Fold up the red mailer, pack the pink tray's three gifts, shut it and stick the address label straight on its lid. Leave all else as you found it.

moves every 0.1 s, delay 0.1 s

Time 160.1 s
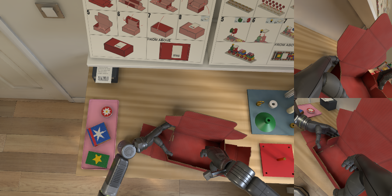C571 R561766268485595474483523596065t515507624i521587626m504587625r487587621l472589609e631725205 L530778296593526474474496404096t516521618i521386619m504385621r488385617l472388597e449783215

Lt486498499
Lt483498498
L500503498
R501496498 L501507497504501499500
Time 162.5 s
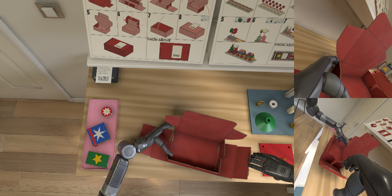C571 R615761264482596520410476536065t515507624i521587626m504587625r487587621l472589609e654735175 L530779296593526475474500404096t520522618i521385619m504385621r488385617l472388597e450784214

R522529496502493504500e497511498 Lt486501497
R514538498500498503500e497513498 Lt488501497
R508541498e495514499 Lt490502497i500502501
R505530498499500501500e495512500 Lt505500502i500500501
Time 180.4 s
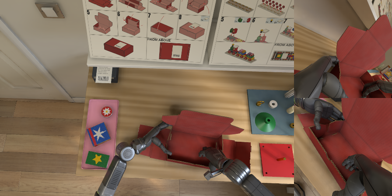C571 R566787270488596473473523593075t515501624i521593626m504590625r488591621l473593608e631737202 L528778298595525480480499402096t521522618i520385619m504385620r488385616l472389598e446782214

R501452501t500506501i500497500m500497501r500497500l500497501e503474505
R502441500500499501500i500495500m500496500l500496502e504469505 Lt471495497
R505445500502497500500m501491500e505471502 Lt472495497
R514460501505492500500t500502500i500496500m500496499r500495500l500498501
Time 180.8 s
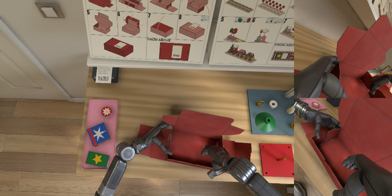C571 R566773270488595472473524593072t515505625i521590625m504593626r488593621l473592608e632729203 L528778298595525480480499402096t521522618i521386619m504385620r488385616l472389598e446782214

R524477503509487500500m500495500r500495500l500499500 Lt472496497
R530489503511484500500t500503500i500498500m500501500
R531492503511483500500t499500500m500498500
R530494502511483500500t500503500i500498500 Li500501500
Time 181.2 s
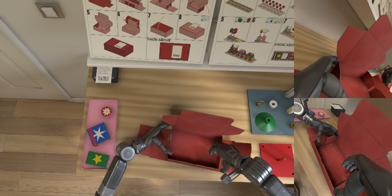C571 R573761271492598481459514590065t515507625i521587625m504588625r488588621l473589609e637725200 L528778298595525480480499402096t522522618i522386619m504385620r488385616l472389598e446782214

R531496502511483500500t500499500i500501500 Lt470495497
R531497502511483500500i500501500
R532497502511483501500
R531498501511483501500
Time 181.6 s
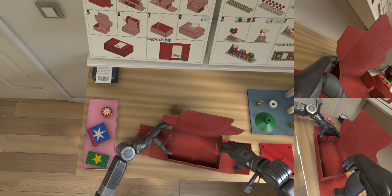C571 R587759273495600495437500578064t515508625i521587625m504587625r488587621l473589609e645728191 L528778298595525480479499402096t522521618i521386619m504385620r488385616l472389598e446782214

R532499500510483501500 Lt469496497
R532500498510483502500
R531500498509482502500 Lt468496497
R530501497508482502500e505506491
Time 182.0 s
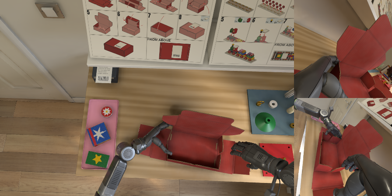C571 R597759273493600506423490564064t515507625i521587625m504587625r488587621l473589609e648731187 L528778298595525480479499402096t522521618i521386619m504385620r488385616l472389598e446782214

R528502497508482503500e503504494 Lt469495497
R528503497508482503500 Lt470495497
R529504497508481504500
R532507497507482505500
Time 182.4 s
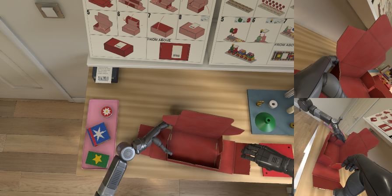C571 R608759272486598515411481542064t515507625i521587625m504587625r488587621l473589609e649733184 L529778297595525480479499402096t522521618i521386619m504385620r488385616l472389598e446782214

R534512497506484506500 Lt470496496
R529523498504490505500
R520533499502495504500
R511540500500499503500 Lt469495496
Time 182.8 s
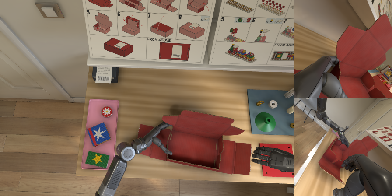C571 R620764271476595519407472521064t515507625i521587625m504587625r488587621l473589609e647736185 L529778298595525480480499402096t521521618i521386619m504385620r488385616l472389598e446782214

R507538500499500502500 Li501501501
R504525500
R501510500 Lt470496496
hold
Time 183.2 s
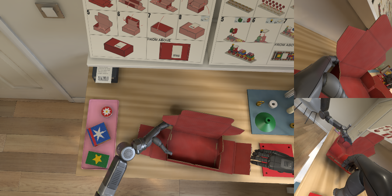C571 R624778270472594519407468520064t515507625i521586625m504587625r488587621l473589609e644742186 L529778298595525480480499402096t521521618i521385619m504385620r488385616l472389598e446782214

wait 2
Lt472496497
hold
R500500501
Li501502501
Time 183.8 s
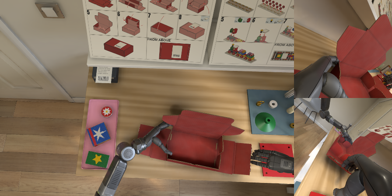C571 R624778270472594519407469521064t515507625i521586625m504587625r488587621l473589609e644742186 L529778298595525480480499402096t521521618i521385619m504385620r488385616l472389598e446782214

Ri499501500
Lt470496497
Ri500502500
hold
R489498500e503500497 Lt469496497
R472496500500502499500e506504491
